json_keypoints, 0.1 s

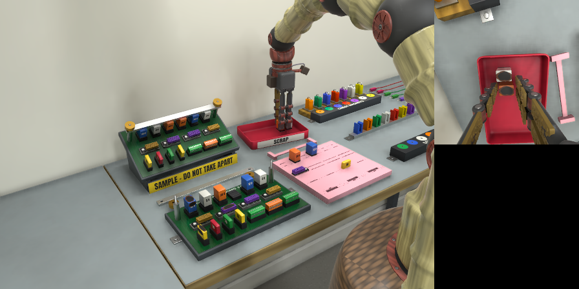R 762 -289 45, -1 0 -100, -97 24 1, 36. Base. Camera -160 514 589, 77 -45 -46, -53 -84 -6
{"arm": {"points": [762.6, -288.5, 165.2, 789.1, -295.4, 45.1, 734.6, -282.1, 45.4]}, "base": [0.0, 0.0, 0.000]}

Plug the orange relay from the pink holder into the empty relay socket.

{"arm": {"points": [761.5, -287.5, 186.5, 788.0, -294.2, 66.3, 733.3, -281.1, 66.7]}, "base": [0.1, -0.2, 0.000]}
